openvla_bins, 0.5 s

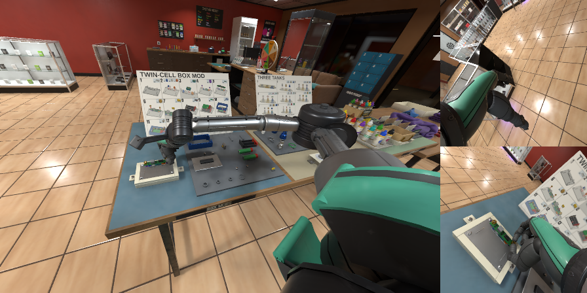R -189 50 527, -12 78 62, -61 -55 57, 0, tips 17 35 106, 19 56 107, 7 44 67, -10 40 60, -21 40 54. L -550 45 28, -9 80 59, 95 25 -20, 96, tips 15 12 123, 21 -106 124, 4 -106 125, -13 -107 122, -28 -104 102. Base. Head -40 30. Camera 399, 9 -81 -59

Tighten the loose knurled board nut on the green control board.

128 128 128 128 128 128 11 123 125 129 132 133 129 128 128 130 128 128 131 128 128 129 128 128 128 128 128 128 255 128 128 128 128 128 128 128 128 128 128 128 128 128 128 128 128 128 128 128 128
